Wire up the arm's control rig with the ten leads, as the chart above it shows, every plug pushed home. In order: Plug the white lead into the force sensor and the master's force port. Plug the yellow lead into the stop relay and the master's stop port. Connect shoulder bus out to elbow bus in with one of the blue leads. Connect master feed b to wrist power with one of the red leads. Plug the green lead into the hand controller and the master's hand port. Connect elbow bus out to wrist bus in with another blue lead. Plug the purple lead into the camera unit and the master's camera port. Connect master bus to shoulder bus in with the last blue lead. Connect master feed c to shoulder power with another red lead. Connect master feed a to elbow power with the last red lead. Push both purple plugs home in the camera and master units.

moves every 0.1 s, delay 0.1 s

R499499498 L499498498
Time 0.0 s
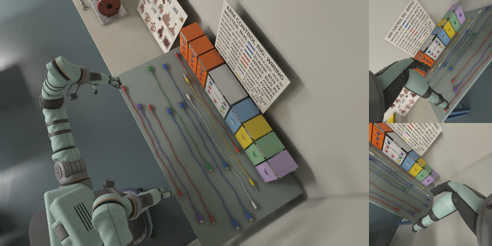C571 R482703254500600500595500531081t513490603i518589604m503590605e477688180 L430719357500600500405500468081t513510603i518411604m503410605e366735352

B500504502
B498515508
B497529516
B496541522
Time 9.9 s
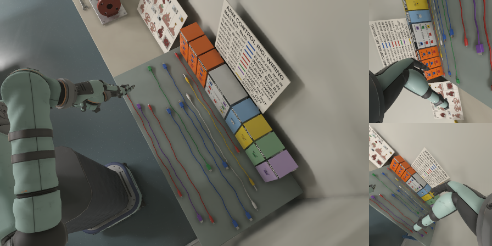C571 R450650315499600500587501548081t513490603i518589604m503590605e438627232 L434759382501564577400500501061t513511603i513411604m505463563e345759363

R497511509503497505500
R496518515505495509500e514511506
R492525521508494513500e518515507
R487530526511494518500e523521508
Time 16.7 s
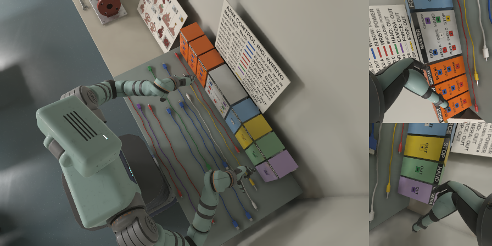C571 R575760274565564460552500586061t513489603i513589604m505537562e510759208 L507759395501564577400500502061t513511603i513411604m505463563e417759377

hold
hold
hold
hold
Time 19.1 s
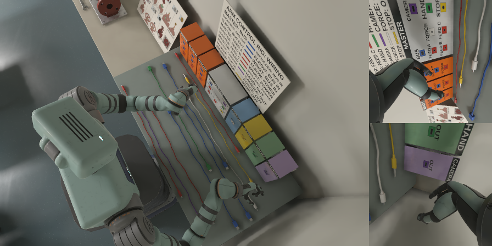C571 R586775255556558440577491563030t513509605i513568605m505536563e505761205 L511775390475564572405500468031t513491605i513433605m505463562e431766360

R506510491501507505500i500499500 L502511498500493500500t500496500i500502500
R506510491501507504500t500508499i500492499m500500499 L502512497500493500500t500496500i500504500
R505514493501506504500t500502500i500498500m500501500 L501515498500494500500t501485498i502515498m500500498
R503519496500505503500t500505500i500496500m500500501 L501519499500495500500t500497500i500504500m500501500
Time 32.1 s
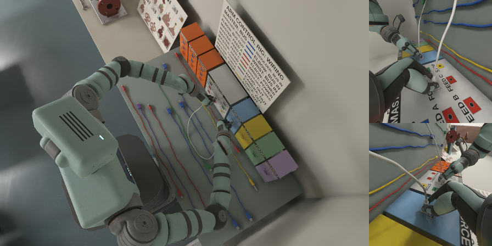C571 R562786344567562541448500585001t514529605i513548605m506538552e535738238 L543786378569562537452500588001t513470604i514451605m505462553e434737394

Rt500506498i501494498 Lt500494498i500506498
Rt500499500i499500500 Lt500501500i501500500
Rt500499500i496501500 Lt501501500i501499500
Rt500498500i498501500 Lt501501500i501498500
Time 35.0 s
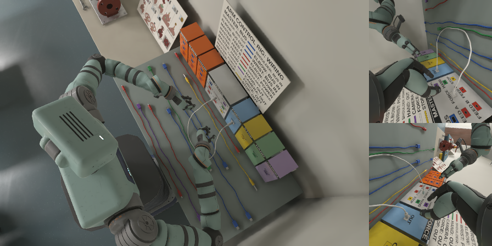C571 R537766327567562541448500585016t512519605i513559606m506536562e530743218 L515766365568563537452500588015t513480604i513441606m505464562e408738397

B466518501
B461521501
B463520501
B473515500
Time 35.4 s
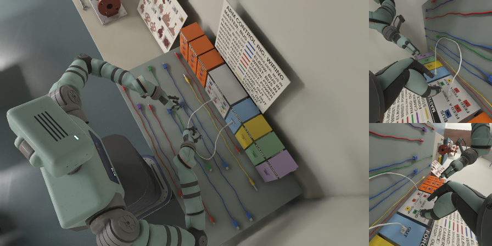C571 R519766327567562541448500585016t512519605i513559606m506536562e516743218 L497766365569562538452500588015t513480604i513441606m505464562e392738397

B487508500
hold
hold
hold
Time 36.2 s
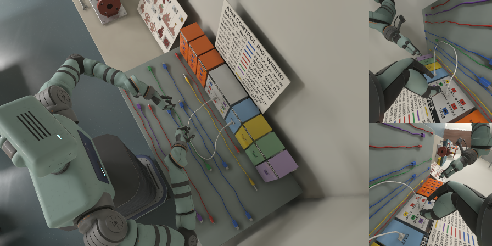C571 R513766327567562541448500585016t512519605i513559606m506536562e507743218 L491766365569562538452500588015t513480604i513441606m505464562e385738397

hold
hold
R509499492501504499500 L502499504500496501500
R517500486502509499500 L503499511500491502500
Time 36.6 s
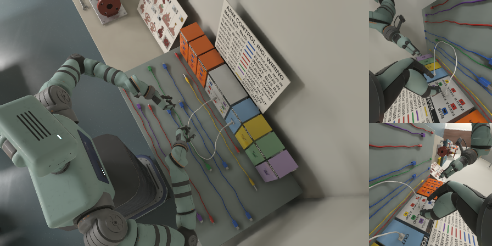C571 R516766326568561540450499587016t512519605i513559606m506536562e507744217 L493767367567563539450499587015t513480604i513441606m505464562e385738397

R526502480503514499500 L506501516500487503500
R534503476503517498500 L510502521500483503500i499499500
R538503474503518497500 L512502523499482504500
R538503474503519497500 L512502523499482504500
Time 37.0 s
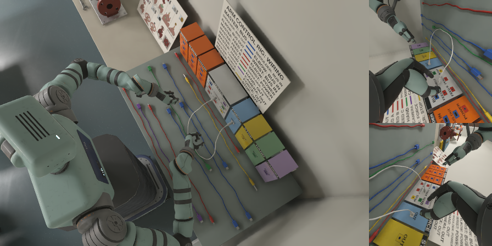C571 R528768318576559528468497595016t512519605i513559606m506536562e503747212 L495768374555566551434498575016t513480604i513441606m505464562e388742394

R538503475503519498500 L512502523500482504500
R538503475504519498500i499501500 L511502524500482504500t500501500
R537503474504519497500 L511502524500482504500
R537503474503519497500i500501500 L511502523500481504500
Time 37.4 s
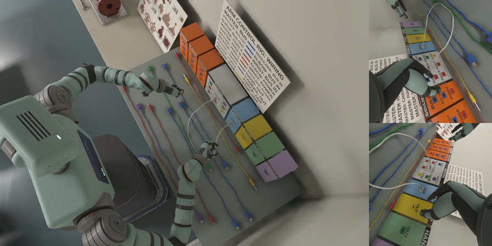C571 R547770305583555506499491600016t512519605i512560606m506536562e496752208 L501770387533570563415493552016t513481604i512440606m506464562e398747390

R537503475503519497500 L511502523500481503500
R535503476503519498500t500499500 L510503522500482503500
R530505477501519500500 L507504519501482502500
R524506478500519501500 L503505516502482500500
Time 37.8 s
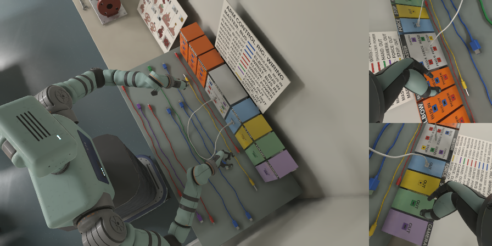C571 R562772295583554487523488597017t512519605i513560606m506536562e493755210 L504772396514572568405489530017t513481604i512440606m506464562e405749387

R519506480500519502500 L501506513503482498500
R517506480500518504500 L499508511503482498500
R516507480500518504500 L498508510504482498500
R516507481500519504500e501502519 L499508510504482497500
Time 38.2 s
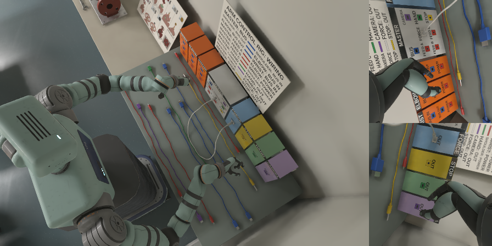C571 R570775285574558465549490587017t512518605i513560606m506536562e491759216 L504775403496569572401491503017t513481604i512440606m506464562e411753381

R517507481499519504500 L499508510503482497500
R517508481499518504500 L499509511503482497500
R517508483499518504500 L500510511504483498500
R516510485499517504500 L502511510503484498500i500499500
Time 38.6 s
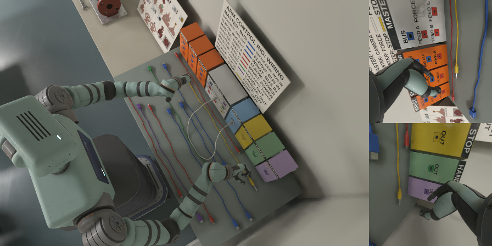C571 R579780275555562444574495568017t512518605i513560606m506536562e492759227 L503781408477566571404495473017t513481604i512440606m506464562e418756372

R516514492500514503500 L506515510503487498500
R516518501500510502500 L511519510502490498500
R516521507500508502500 L514522509502493499500
R516523509500507502500 L515523508501494499500
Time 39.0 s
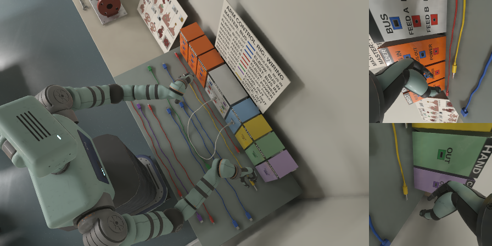C571 R585788273543564436584498555017t512518605i513560606m506537562e495756234 L507788412467565569409498458017t513481604i512440606m506464562e425754369

R513520509500505501500 L513519507501495499500
R509514507500503501500 L510514505500497499500
R504506504 L505507502500499499500
hold
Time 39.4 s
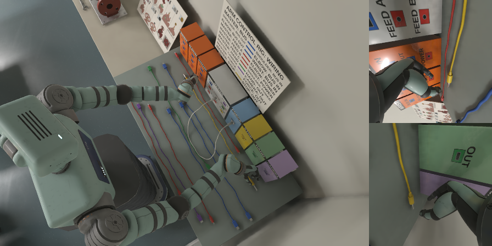C571 R591796277537564433587500549017t512518605i513560606m506537562e500750246 L512796415463564567412499452017t513481604i512439606m506464562e436748365

R498497500501500500500
hold
hold
hold
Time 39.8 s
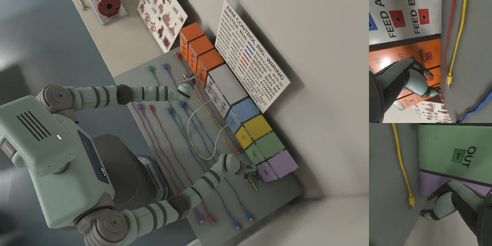C571 R590796277537565433587500549017t512518605i513560606m506537562e500749246 L512796415463564567412500452017t513481604i512439606m506464562e436748365

R499504500t501501500i500499500 L498504500t500499500i500502500
R498509500t501504500i500496500 L497509500500499500500t500497500i500504500
R497512500t500506499i500494499 L498512500i500504499
R497514500500499500500t500503500i500497500 L498514500t500492499i501508498m500500498
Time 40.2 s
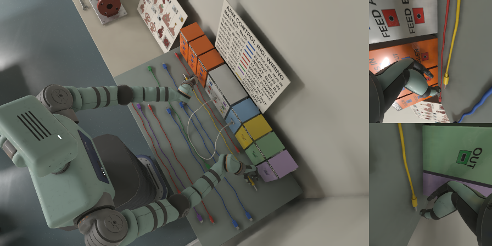C571 R590799277537564433587500549014t513520605i513558606m506536562e500748248 L512799415462564567413499451015t513480604i513442606m506464562e437748365

R498512499 L498512499t500499500i500502500m500500501
R498509499i500501500 L498509499500499499500t500497499i500504499m499500500
R498507500 L499507499t500502501i500497501m500500501
R498505499 L498505499
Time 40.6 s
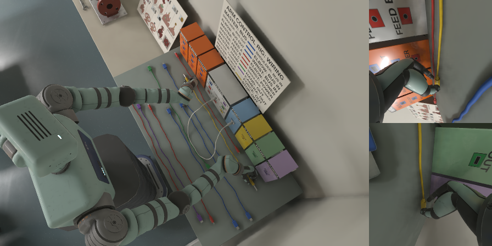C571 R590805277538564433587500549011t513522605i513556606m506537562e501747250 L511805415462564567413500450008t513476604i513446605m505464562e440746362

L498501500i500497501
Lt500501500
hold
R499498500t500504500i500497500 Lt501496500i500503500
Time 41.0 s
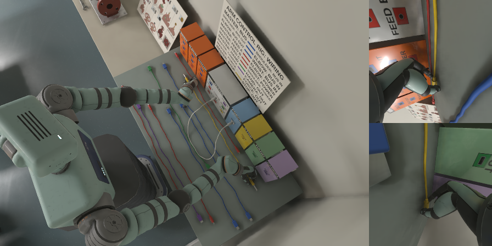C571 R590807277538564433587500549012t513522605i513556605m506537562e501746252 L512807415462564567413500450012t512478605i513443605m506464562e442745361

Rt500506500i500495500 Lt500494500i500505500
Rt500506500i500495500 Li500506500
Rt500506500i500495500 Lt500494500i500506500
Rt500506500i500495500 Lt500495500i500506500
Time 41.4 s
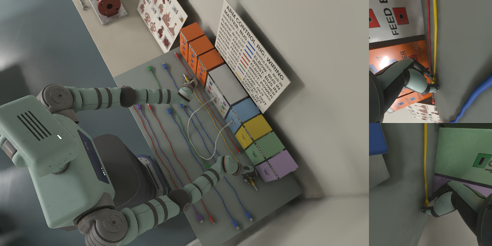C571 R590807277538564433587500549004t513527605i513552605m506537562e501746252 L512807415462564567413500450005t512473605i513448606m506464562e442745361

Rt500501500 Lt500497500
Rt501505498i501495498 Lt501496498i501505498
R498498499t501509497i502491497m500500498 Lt501492497i501509496m500500498
Rt501513496i502489496m500500497 Lt501490496i502510496m500500497
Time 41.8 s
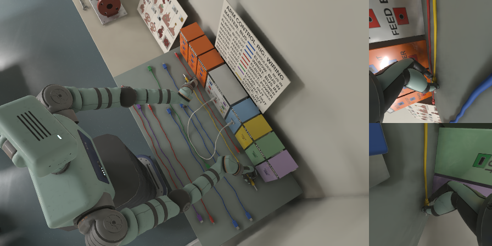C571 R590807277538564433587500549002t513529605i513550605m506537562e501746252 L512807415462564567413500451002t513472605i513450606m506464562e442745361

Rt501512496 Lt501489497i502510497
Rt501512496i502488496m500500497 Lt501493498i501506498m500500497
Rm500500497 Lt501495499i501505499m500500497
hold
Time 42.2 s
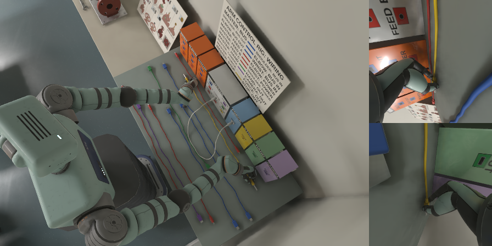C571 R590807277538564433587500549001t513530605i514550606m506537558e501746252 L511807415462564567413500450002t513471604i513450605m506463558e442745361

R498496499 L498497499m500500498
R496488498m500500497 L497488497
R493477496500499500500 L494477495500501500500
R482471490500498499500 L483471488500502500500t500494498i500506498
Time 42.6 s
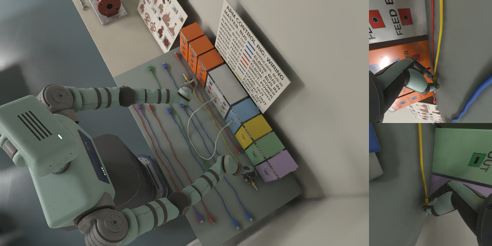C571 R589804277538565434587500550001t513530605i514550606m506537555e500748249 L511804415462564567413500451002t513472605i514450606m506463556e440747362

R470468484500497499500e478527461 L471469481500503500500t501493498i501507498e458526510
R461470480499497500500m500501498e473526461 L463470477501504500500t501491497i501508497m500499499
R457473479499496500500 L460473475501504501500t501490497i502509497m500499498
R456477478499496499500 L458477474500504501500i502510496
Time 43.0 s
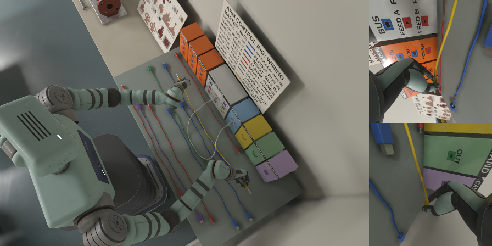C571 R576791270541565436584500554001t513530605i514550606m506537553e491760233 L499791406467565569410501456002t513471604i513450606m506463556e421758366

R455480478499495500500 L457480473501505501500t501489496i502511496m500500498
R454483477499494500500 L456484472501506501500i501511496e457514492
R453485476499494500500e466508464 L455486472500506501500e457511493
R452486477499494500500e466504464 L455486471500506501500e456508492
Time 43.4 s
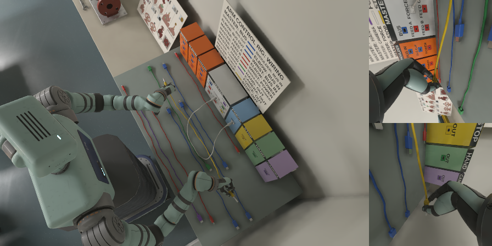C571 R556783260547565440579500562001t513530605i514550606m506538552e475767218 L481783394473565571406500465002t513471604i514451605m506463554e401766363

R452487477499493500500 L455486471501506501500e457505491
R452487477499493500500 L455487472501507501500
R455488478499493500500 L457488473500507501500
R462489481500495500500 L464489477500505500500
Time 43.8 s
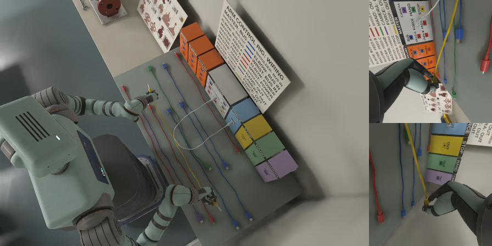C571 R534777250555564446570500571001t513530605i514550606m506538552e456767197 L459777380482565574403500477002t513471604i513451605m506463553e376768359

R471491486500496500500 L473491482500503500500
R484495493t502511497i501488496 L485495490500502501500
hold
Lt501491497i502509497m500499499
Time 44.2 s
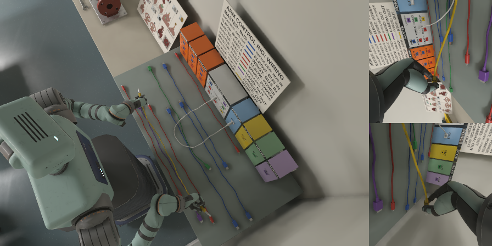C571 R525775246557564449567499574001t513530605i513550606m506538552e449765191 L452775375485564575402500480002t513471604i513451605m506463553e369767357

Lt500494498i501506498
Lt500495499i500505499m500500501
Lm500501502
Lm500501503
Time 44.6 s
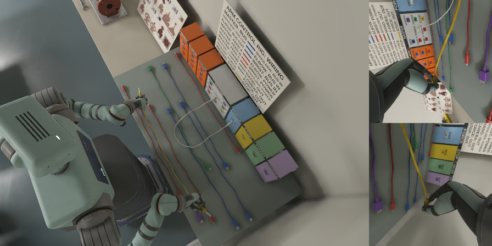C571 R526775246557564448568500574001t513530605i513550606m506538552e449765191 L452775375485564575402500480003t513471604i513450606m506462553e369767356

Li501506498
hold
R500499500
hold
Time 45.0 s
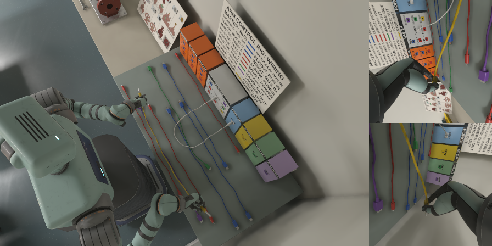C571 R526775246557564448568500574001t513530605i513550606m506538552e449765191 L452775375485564575402500480002t513472605i513450606m506463556e369767356

B503501500
B514502500
B530504501
B541507501
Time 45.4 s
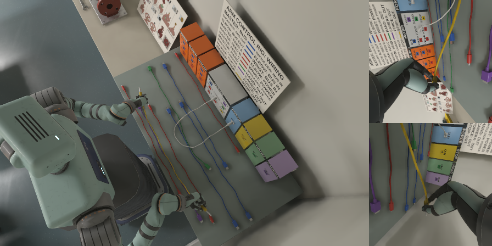C571 R529774248557564449567499574001t513530605i513550606m506538552e455765195 L455774378485564575402501480002t513472605i513450606m506463556e374767360

B544507501
B540506501
B528504500
hold
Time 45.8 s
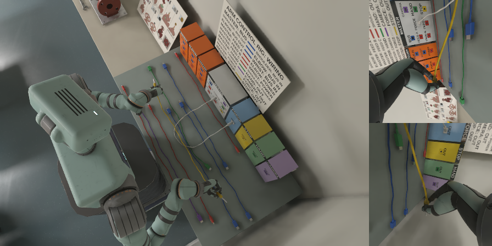C571 R547776262556565448567501574001t513530605i513550606m506538552e468765205 L473776391484565574402499480002t513472605i513450606m506463556e387767371

hold
hold
hold
hold
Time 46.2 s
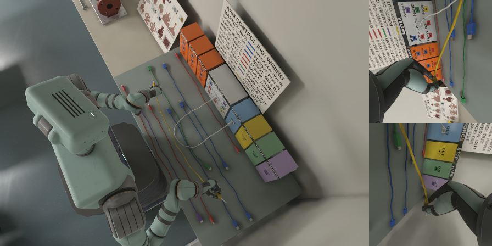C571 R543775259557564449567499574001t513530605i513550606m506538552e468765205 L469774389485564575402500480002t513472605i513450606m506463556e387767371

hold
hold
hold
hold
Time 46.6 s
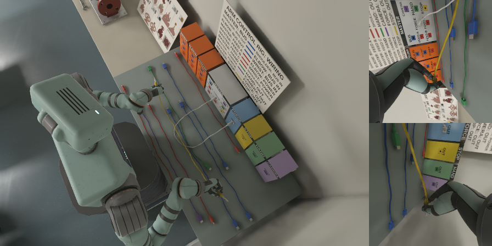C571 R545775261557564448567500574001t513530605i513550606m506538552e468765206 L471775390484564575402499480002t513472605i513450606m506463556e387767371

hold
hold
R504497505500496501500 L508498498499504501500
R508496510499492503500 L517496495498508502500
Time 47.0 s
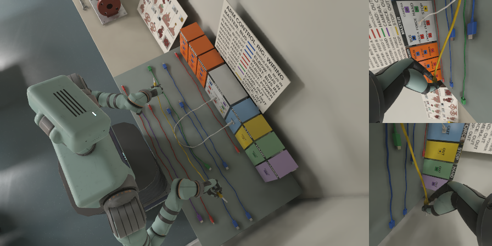C571 R544775261557565449567500574001t513530605i513550606m506538552e468765206 L471775389485564575402499481002t513472605i513450606m506463556e387767371

R511494514498488505500 L524494492496512504500
R513493517499485506500 L528492490495515505500
R514492519499483506500 L530492490495517504500t500493498i501507498
R514492519499483506500 L530493490495517504500t500492498i501508498
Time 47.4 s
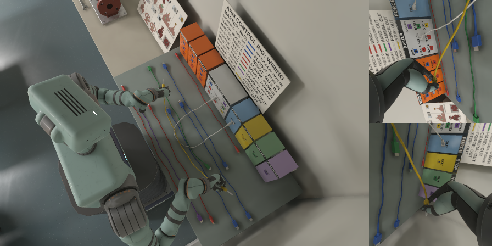C571 R550773268561568459551506586001t513530605i513550606m506538552e477763205 L482773386495568573400493500002t513472605i513450606m506463556e396768374

R513492519499483506500 L530493489495517504500t501491497i502509497m500500499e528495515
R512493519499483505500 L529493488495517504500t501490497i502510497m500500498e528493516
R509496520500483504500 L528498487496517503500t502489497i502511496
R505499521501483502500 L527503485497517501500i501511496m500499498
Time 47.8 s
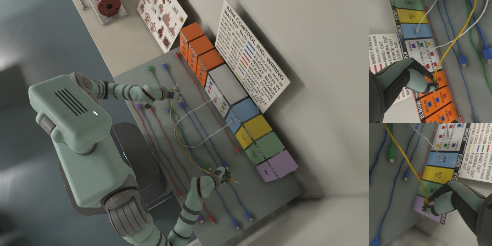C571 R556771277564572474527511596002t513530605i513550606m506538552e492758204 L496771381509573568404487526002t512471604i514451606m506463554e408766380

R501502522501482500500 L525507482498517499500
R499504523502482499500 L523510480499518498500t501489496
R499505523502482499500 L523512480499518497500
R499506524502482499500 L524513480499518497500
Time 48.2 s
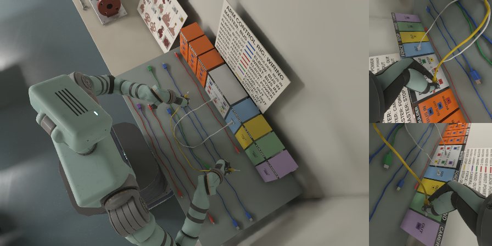C571 R557772287569572492500510599002t513530605i513550606m506538552e499753203 L509775373526574562414489550002t513471605i513451606m506462553e415762386

R499506524502482499500t500512496 L525513480499518498500
R500507524503482499500 L525514481499518497500
R501509526504482499500 L526517482498518496500
R502511528504483499500 L527521482498518495500
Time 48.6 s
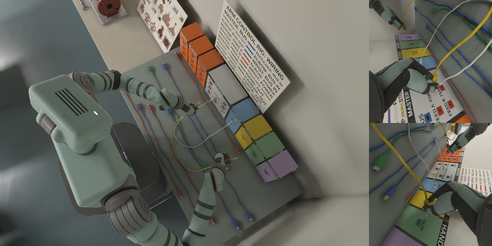C571 R558777300569571516471507595001t512530605i513550606m506538552e508749205 L523782363547573550433493573002t513471604i513451606m506462553e423758390

R503514529505483498500 L529525484498517494500
R504516530506484498500e515498517 L529528486498516494500
R507514525506488498500 L525524492498512495500
R508511519504492499500 L520518497498508497500
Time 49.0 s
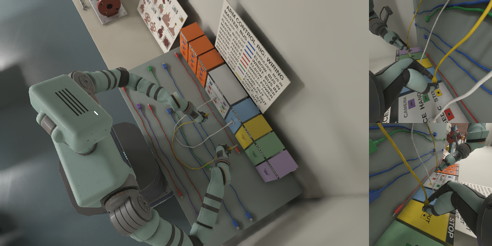C571 R560783312565568534452501588001t512530605i513550606m506538552e513747211 L535793357561570538449498586002t512471604i513451606m506462553e430755391

R507508512 L514512501499504498500
R506505506 L508506504
R503501502 L503501503t501491498i501509497
Lt501494499i501506498
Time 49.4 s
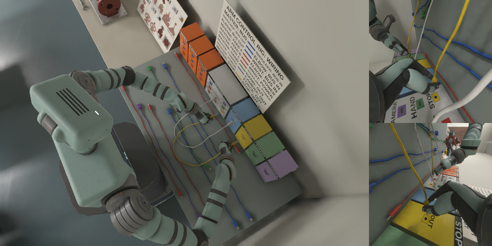C571 R564786317564566539448499586001t512530605i513550606m506538552e517747216 L541797357564569534453500588002t512471604i513451606m506462553e437752391

Lt501495499i501505499m500501501
Lm500501502
R499499501 L499499500i501505498
R502499503500501500500 L501500502500499500500m500500502
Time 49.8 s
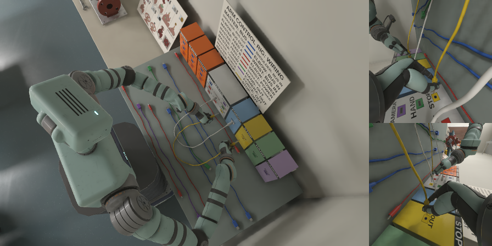C571 R563786317564566539448500586001t512530605i513550606m506538552e517747216 L541798357564569534453500588003t513472605i513450606m506463554e437752391

R504499504500502500500 L504500503500498500500
R506499505499502500500 L506500504500498500500
R507499505499503500500 L506500505500498501500
R506499505 L505500505500498501500
